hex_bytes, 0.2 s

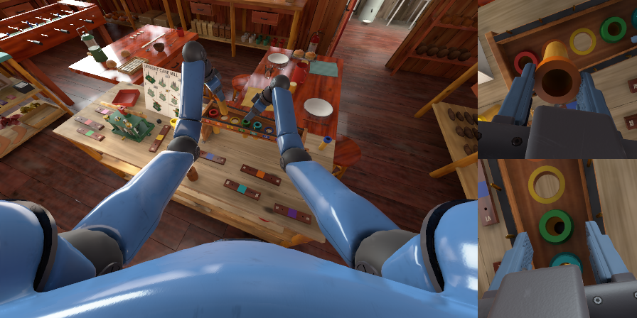R 60 565 637, -46 86 22, 43 0 90, 61. L -94 459 649, 24 91 35, 60 14 -79, 47. Base. Head 0 57. Camera 1604, 0 84 54, 100 0 0

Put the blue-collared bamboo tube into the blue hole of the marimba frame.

7058D968673A80796259A80080080080080080098F800800800800800
